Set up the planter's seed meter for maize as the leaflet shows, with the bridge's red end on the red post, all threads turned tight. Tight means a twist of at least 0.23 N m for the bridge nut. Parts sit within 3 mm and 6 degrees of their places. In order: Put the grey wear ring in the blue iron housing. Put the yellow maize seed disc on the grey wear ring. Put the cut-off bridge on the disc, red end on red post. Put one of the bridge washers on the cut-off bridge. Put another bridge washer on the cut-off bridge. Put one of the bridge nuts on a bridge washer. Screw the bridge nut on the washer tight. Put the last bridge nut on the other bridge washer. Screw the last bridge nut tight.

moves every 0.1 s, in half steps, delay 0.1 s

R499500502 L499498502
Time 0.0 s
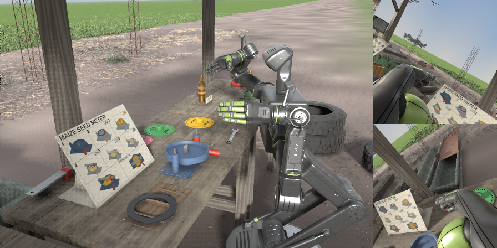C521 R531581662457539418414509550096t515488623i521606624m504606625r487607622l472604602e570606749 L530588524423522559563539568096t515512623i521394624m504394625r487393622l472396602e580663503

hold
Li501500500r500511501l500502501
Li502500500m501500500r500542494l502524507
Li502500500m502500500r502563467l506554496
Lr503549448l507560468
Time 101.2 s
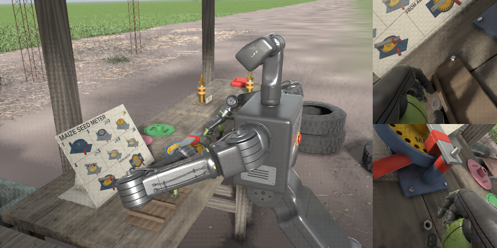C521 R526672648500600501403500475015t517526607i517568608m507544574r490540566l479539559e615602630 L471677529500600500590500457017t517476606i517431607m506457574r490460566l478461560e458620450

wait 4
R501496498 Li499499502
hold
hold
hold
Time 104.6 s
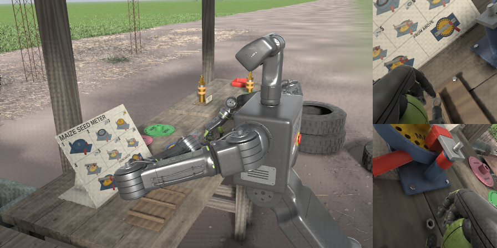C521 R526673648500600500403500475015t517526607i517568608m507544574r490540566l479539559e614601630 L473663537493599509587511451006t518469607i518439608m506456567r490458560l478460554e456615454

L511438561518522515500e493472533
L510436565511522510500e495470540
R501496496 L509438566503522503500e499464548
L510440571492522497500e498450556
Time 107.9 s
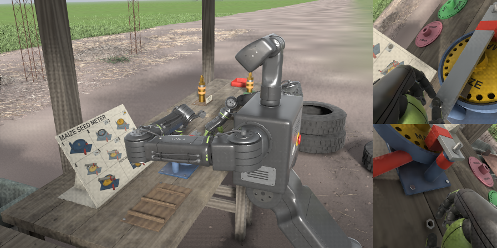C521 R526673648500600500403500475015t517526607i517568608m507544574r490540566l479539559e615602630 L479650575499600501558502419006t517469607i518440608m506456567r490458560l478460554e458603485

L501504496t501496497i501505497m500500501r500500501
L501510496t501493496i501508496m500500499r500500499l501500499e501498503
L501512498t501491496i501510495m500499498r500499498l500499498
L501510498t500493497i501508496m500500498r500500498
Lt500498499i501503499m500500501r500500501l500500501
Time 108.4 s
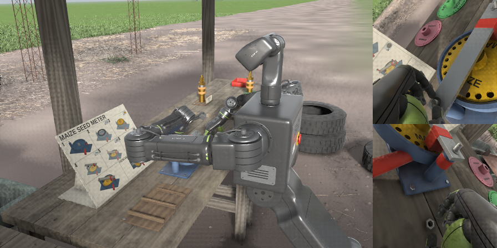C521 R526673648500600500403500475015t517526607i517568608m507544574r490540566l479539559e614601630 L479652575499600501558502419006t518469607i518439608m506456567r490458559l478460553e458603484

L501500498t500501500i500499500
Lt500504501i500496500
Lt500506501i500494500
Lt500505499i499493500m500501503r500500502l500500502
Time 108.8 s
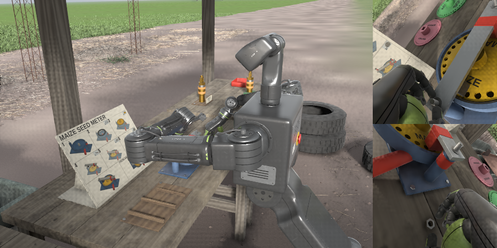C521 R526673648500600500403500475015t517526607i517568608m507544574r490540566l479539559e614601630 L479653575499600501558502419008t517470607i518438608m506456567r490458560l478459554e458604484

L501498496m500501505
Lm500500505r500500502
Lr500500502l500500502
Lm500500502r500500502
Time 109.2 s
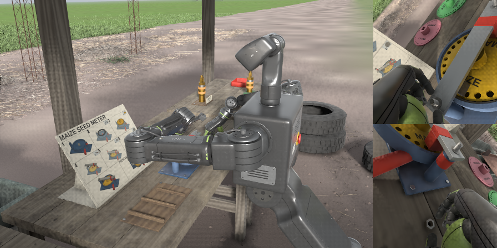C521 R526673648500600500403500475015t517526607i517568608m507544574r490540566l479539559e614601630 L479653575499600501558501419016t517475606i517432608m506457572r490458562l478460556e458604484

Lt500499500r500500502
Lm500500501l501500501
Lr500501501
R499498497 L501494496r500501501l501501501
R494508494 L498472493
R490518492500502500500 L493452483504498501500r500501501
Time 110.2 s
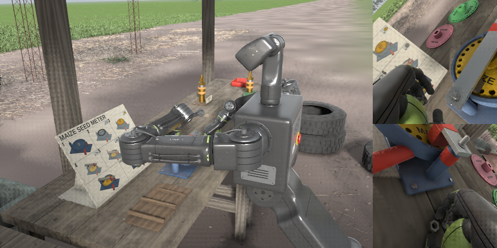C521 R524677647500600500403500476014t517526607i517567608m507544574r490540566l479539559e611600631 L474643566493599510561512422015t517474606i517431608m506457574r490460566l478461560e455601473

Rt500502500i500495500 L460456413514486515500e497482408
R503500499t500502500i500495500 L461452415514486515500
Rt500502500i500495500 L459456414512488515500
Rt500501500i500500501 L457458414510488514500
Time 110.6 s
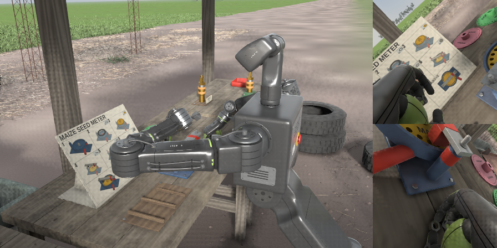C521 R524678647500600500403500476007t517530607i518561607m507544574r490540566l479539559e611601631 L465634548481596521566528431015t517474606i517431608m506457574r490460566l478461560e454598452

Rt500501499i500499499m500500499 L456460411506486508500
Rt501503498i501497498m500500497r500500497l500500498 L456462411499486502500e531478407
Rt501505497i501495497 L455466413493488496500e537470415
Rm500500497r500500497l501500497 L453470414489488490500
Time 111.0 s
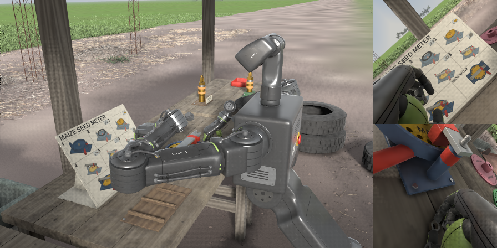C521 R524678647500600500403500476006t518531606i518560607m507544573r490540565l479539559e611600631 L455626529473594523571535439015t517474606i517431608m506457574r490460566l478461560e459595430

Rt500505498i501493498m500500497r500500497 L452472412487486487500
Rm500500497l501501498 L454480411487486487500
Rm500500497r500500497l500500498 L454498413490486492500
R501498498m500500497l500500498 L456518418494486500500
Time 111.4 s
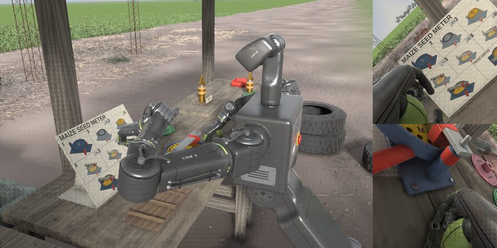C521 R524678647500600500403500476005t518532606i518560608m507544569r490540561l479540556e611600632 L445620510479597512579524444015t517474606i517431608m506457574r490460566l478461560e468592414

R501492498m500500497r500501497l500500498 L467530434498490506500
R501484498 L479532455502492507500
R501478498m500500497r500501498l500501498 L491520478
R500476500 L498506493
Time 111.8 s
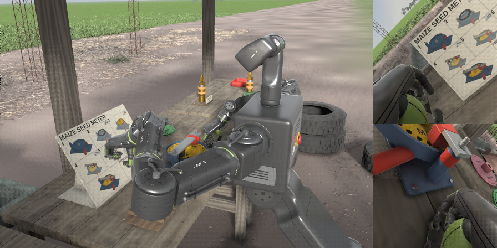C521 R524676647500600500403500476005t518532607i518560608m507544565r490541558l479540553e612601631 L437626496477597509583525450015t517474606i517431608m506457574r490460566l478461560e477595403

R500470500 L500500500499500502500
R500464500i501493496m500501499r499501499l500501499
R501474498 L501498498
hold
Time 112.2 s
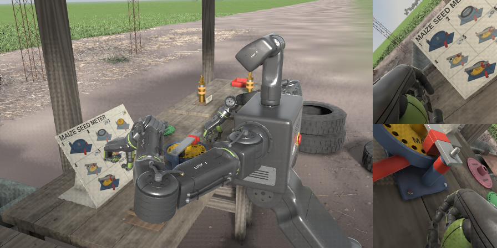C521 R524670647500600500403500476005t518532607i518560608m507544563r490542557l478541552e614601630 L437627496476597509583525450015t517474606i517431608m506457574r490460566l478461560e478596402

hold
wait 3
R500500500 L498500499
hold
L500500500
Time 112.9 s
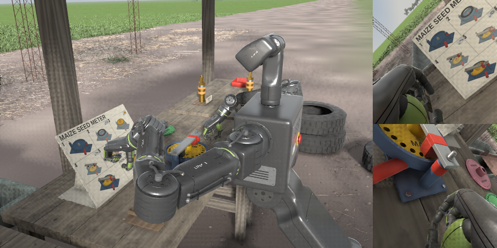C521 R524669647500600500403500476005t518532607i518560608m507545563r490542556l478542551e614601630 L437627496476597509583526450015t517474606i517431608m506457574r490460566l478461560e478596402

hold
hold
R505478485500486500500
R511458472500472500500
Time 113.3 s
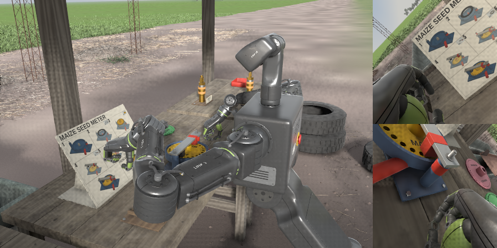C521 R524669647500600500403500476005t518532607i518560608m507545563r490542556l478542551e614601630 L437627496476597509583525450015t517474606i517431608m506457574r490460566l478461560e478596403

R509446467500466500500
R500440468498464499500
R491438472498464499500
R485442476498464499500
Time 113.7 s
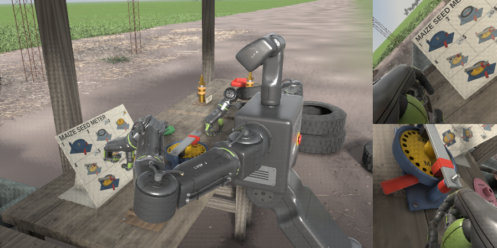C521 R525659641500600500411500454005t518532607i518560608m507545563r490542556l478542551e615601630 L437627496476597509583526450015t517474606i517431608m506457574r490460566l478461560e478596403

R476446477498464499500
R467450478498464499500
R458454480499464502500
R453460482499464502500
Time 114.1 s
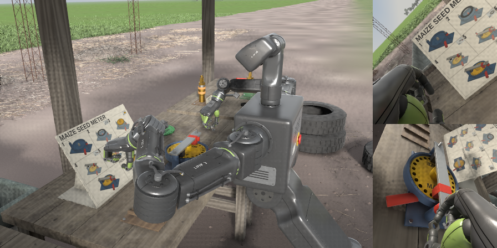C521 R520647636500600499427499432005t518532607i518560608m507545563r490542556l478542551e606597634 L437627496476597509583525450015t517474606i517431608m506457574r490460566l478461560e478596403

R449464483500464500500
R451470483500464500500
R453488484497464501500
R458506486497464501500 L501498498
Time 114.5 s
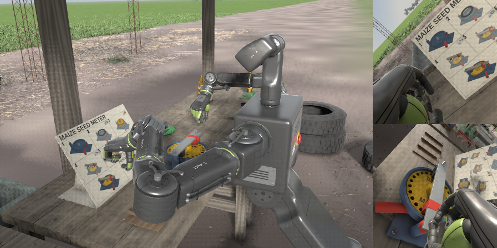C521 R509640632500600498448498415005t518532607i518560608m507545563r490542556l478542551e591591637 L437627496476597509583525450015t517474606i517431608m506457574r490460566l478461560e478596403

R466522488500468500500t499504498r500501499
R474530489502472501500
R487522494499482502500
hold
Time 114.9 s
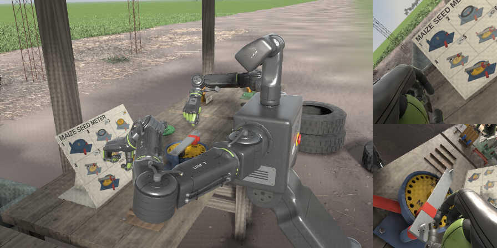C521 R501644630500600497471498404005t518532607i518560608m507545563r490543556l478542551e577590638 L436627496476597509583525450015t517474606i517431608m506457574r490460566l478461560e478596403

R503498499
hold
hold
hold
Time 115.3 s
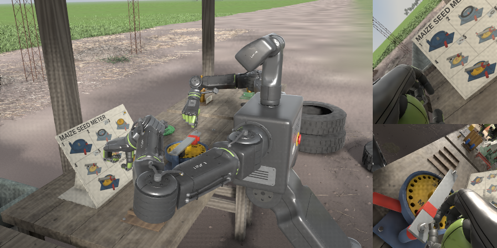C521 R501645630499600497473497404005t518532607i518560608m507545563r490543556l478542551e575591638 L437627496476597509583526450015t517474606i517431608m506457574r490460566l478461560e478596403

R506506496503500499500
R511512491503500497500
R511512493
R505508497
R503506499
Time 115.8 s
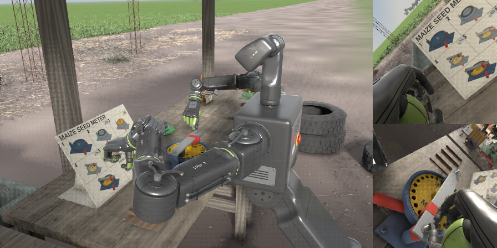C521 R502647629501600498473498404005t518532607i518560608m507545563r490543556l478542551e576591638 L436627496476597509583525450015t517474606i517431608m506457574r490460566l478461560e478596403

R501504498
R501504498
R501504498
hold
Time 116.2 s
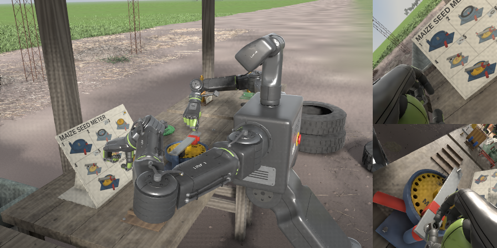C521 R502649629501600498473498404005t518532607i518560608m507545563r490543556l478542551e576592638 L436627496476597509583525450015t517474606i517431608m506457574r490460566l478461560e478596403

hold
hold
R501502498
R501504498
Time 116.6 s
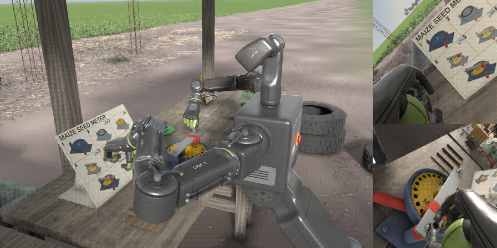C521 R502650629501600498473498404005t518532607i518560608m507545563r490543556l478542551e576592638 L436627496476597509583525450015t517474606i517431608m506457574r490460566l478461560e478596403

R501506498
R503506499
R503504499
hold
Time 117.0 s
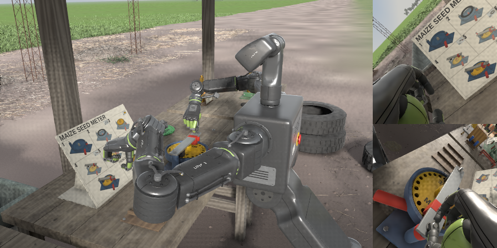C521 R502651629501600498473498404005t518532607i518560608m507545563r490543556l478542551e576592638 L436627496476597509583525450015t517474606i517431608m506457574r490460566l478461560e478596403

hold
R502500501500526500500t499508496i502490494
R502500501500554500500t499509496i502489494e549498500
R501500503500580500500
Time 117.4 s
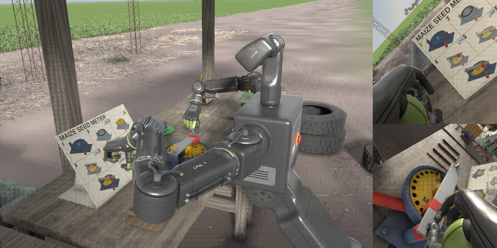C521 R502651629500600498461498408005t517532607i518559607m507545563r490543556l478542551e578593638 L436627496476597509583525450015t517474606i517431608m506457574r490460566l478461560e478596403

R503500503500598500500t500509495
R503500503500598500500
R504500501500588500500
R504500501500582500500
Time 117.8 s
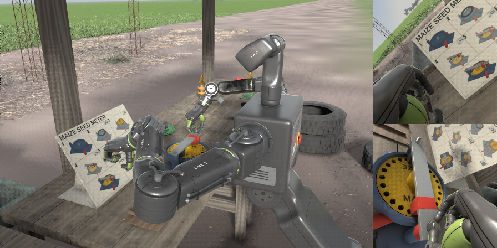C521 R503651629499600498412499453005t517532607i518559607m507545563r490543556l478542551e595594637 L437627496476597509583525450015t517474606i517431608m506457574r490460566l478461560e478596403

R502500501500578500500
R502500501500576500500
R503500499500578500500
R503500499498580499500
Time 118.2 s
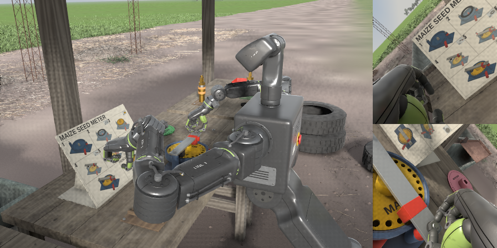C521 R503651630498600499400498508005t517532607i518559607m507545563r490543556l478542551e603596635 L437627496476597509583526450015t517474606i517431608m506457574r490460566l478461560e478596403

R503500499498580499500
R503498499501584498500
R501498498501594498500
R501500498500602500500e404474516
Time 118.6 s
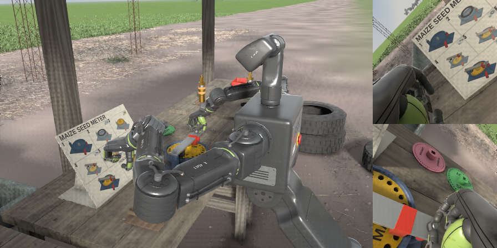C521 R504651630498600500423498564005t517532607i518559607m507545563r490543556l478542551e599596636 L437627496476597509583526450015t517474606i517431608m506457574r490460566l478461560e478596403

R501500498500606500500
R499498497499610497500e373466501
R499498496499612497500 Le503492499
R499498496499612497500
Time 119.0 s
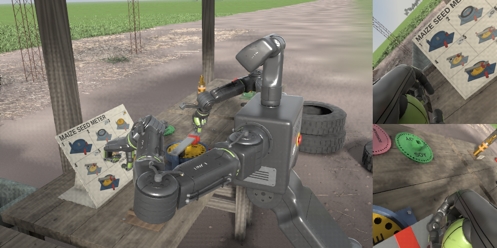C521 R504651629498600501491499600005t516532607i518560607m507545563r490543556l478542551e577590638 L437627496476597509583525450015t517474606i517431608m506457574r490460566l478461560e478596403

R499500496499612497500e398470478
R497498495499602497500t501505497i501494497e414458473
R497498497501582498500t500501500i500499500e438466477
R499498497499556497500t500498500i500501500e461478483
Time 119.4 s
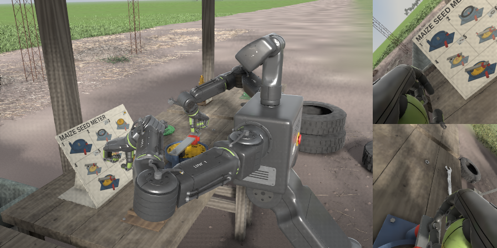C521 R504651629500600502563498577005t516533606i518561608m507545563r490543556l478542551e557584634 L436627496476597509583525450015t517474606i517431608m506457574r490460566l478461560e478595403

R501498498498528499500t500495501i499503499
Rt501494500i500505499m500499502r500499502l500499501
Rt501496500i499506500m500499506r500499504
Rt501499499i499503500l501498505
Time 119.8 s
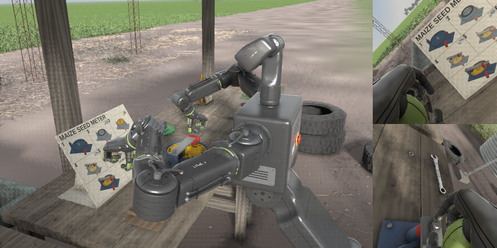C521 R504652629500600502576498565012t516527607i518565607m507544564r490542557l478541552e552581632 L436627496476597509583525450015t517474606i517431608m506457574r490460566l478461560e478595402

Rm500500506r500499506l501499504
Rt501501500i500499500m499500506r500500504
R504498501r500501503l500500502
Rm500500503r500500502
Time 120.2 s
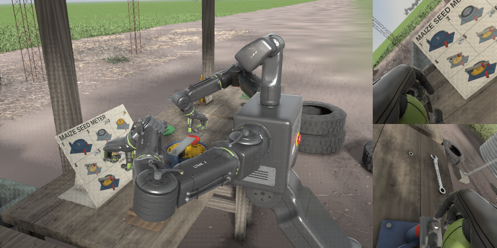C521 R504651628500600502576498565013t517527606i517567607m506544572r490541563l478540556e552581632 L436627496476597509583525450015t517474606i517431608m506457574r490460566l478461560e478595402

Rl500500502
hold
Rr500499501l501500502
R502498501500496500500
R502498501501474498500r500499501
R502498501501448498500r500500501
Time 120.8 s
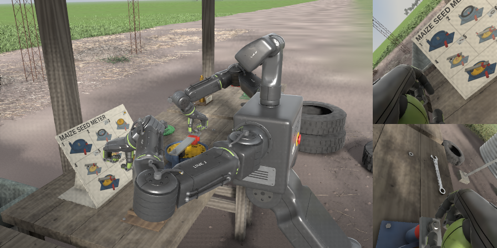C521 R504651629500600502576498565012t517528606i517566607m506544574r490541565l479539559e553581632 L436627496476597509583525450015t517474606i517431608m506457574r490460566l478461560e478595402

R502498501502420501500
R503498503502400501500e566492516
R503496503503390499500
R501498503503388499500e606526519
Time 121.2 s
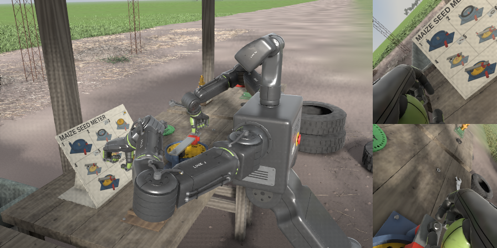C521 R504651629500600503530497595012t517528606i517566607m506544574r490540566l479539559e562580635 L436627496476597509583525450015t517474606i517431608m506457574r490460566l478461560e478595402

R499500502502388501500e625556517
R501498504502390501500
R501496504502396501500
R499498502502402501500
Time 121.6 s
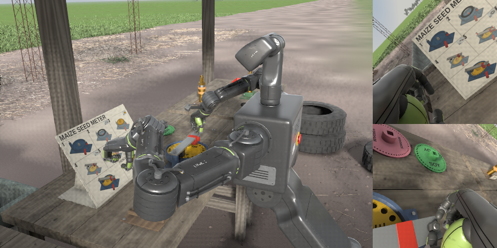C521 R504651630498600503450497586012t517528606i517566607m506544574r490540566l479539559e586589638 L436627496476597509583526450015t517474606i517431608m506457574r490460566l478461560e478594402

R500498500501412503500
R500498500499422502500
R499498502499428502500
R499498502499428502500
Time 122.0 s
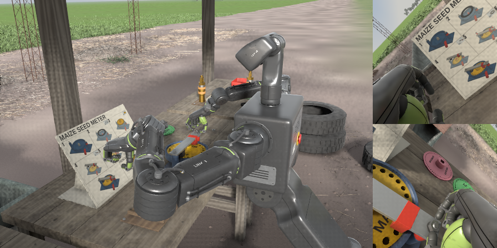C521 R504651629496600502407496536012t517528606i517566607m506544574r490540566l479539559e603595635 L437627496476597509583525450015t517474606i517431608m506457574r490460566l478461560e478594402

R500498500499430502500
R498498499499430502500
R498498499501428503500
R499498497502422501500
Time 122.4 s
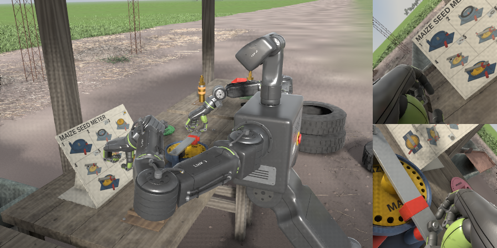C521 R503651630495600498401494485012t517528606i517566607m506544574r490540566l479539559e604596635 L437627496476597509583525450015t517474606i517431608m506457574r490460566l478461560e478594402

R499498496499418502500e446494516
R498498493497410501500
R500498494497398501500
R498496493499390502500
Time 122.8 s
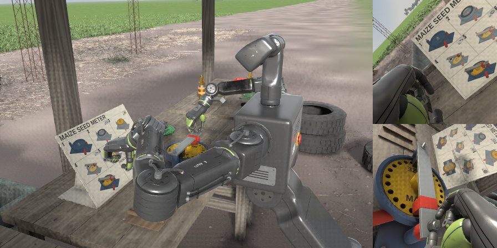C521 R503651629496600495428494431012t517528606i517566607m506544574r490540566l479539559e592594637 L437627496476597509583525450015t517474606i517431608m506457574r490460566l478461560e478595402

R500498494497388501500
R502498494498398499500t500505500i500495500
R502498494500414500500
R503498497500442500500i500495500
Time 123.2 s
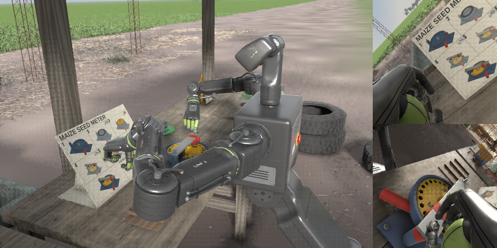C521 R503651628500600491499491400011t517528607i517565608m506544574r490540566l479539559e569594638 L436627496476597509583525450015t517474606i517431608m506457574r490460566l478461560e478595403

R504498499500474500500t500498500i501495500
Rt500499499i500499499
R503498499t501504498i501496498m500500498r500500498l500500499
Rt501509496i501493496m500500497r500500497l500500497
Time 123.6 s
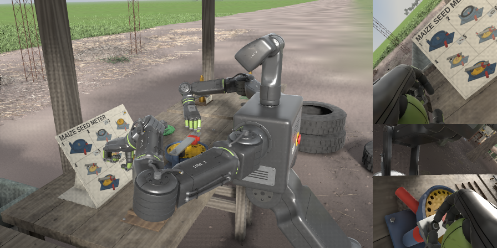C521 R503651628502600491525491404007t517530607i518560608m506544574r490540566l479539559e562594637 L436627496476597509583525450015t517474606i517431608m506457574r490460566l478461560e478595402

Rt501509496i502492496m500500497r500500497
R503498499501504498500t501510496i502490496m500500497r500500497l501500497
R502498501500528500500t501511495i502489495m500500497r500500497
R502498501500556500500m500500497r500500497l501501498e554494508
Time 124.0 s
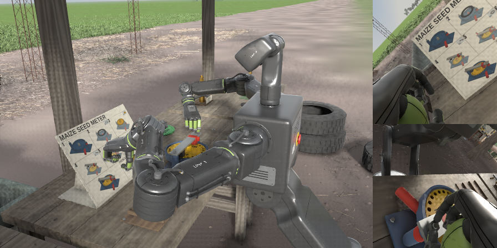C521 R503651628502600491523491403005t518532606i519560607m507544570r490540562l479539556e562594637 L436627496476597509583525450015t517474606i517431608m506457574r490460566l478461560e478595402

R502500501502584501500m500500497r500500497l500500498
R503500503502602501500
R503500503500610500500m500500497r500501497l500500498
R503500503500610500500
